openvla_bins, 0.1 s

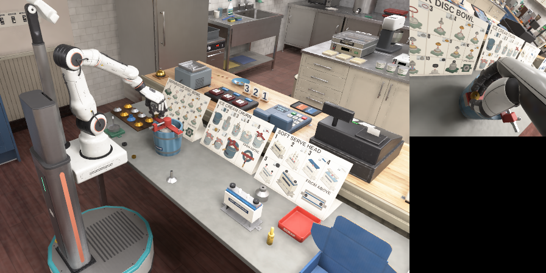R -290 -132 1965, -4 85 53, 100 1 6, 18, tips 21 47 177, 34 87 178, 9 86 178, -14 57 94, -30 55 84. Base. Camera 1133, 4 -85 -53

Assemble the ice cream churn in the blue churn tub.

128 128 128 127 144 138 1 128 129 127 128 127 128 128 128 128 128 128 128 128 128 128 128 128 128
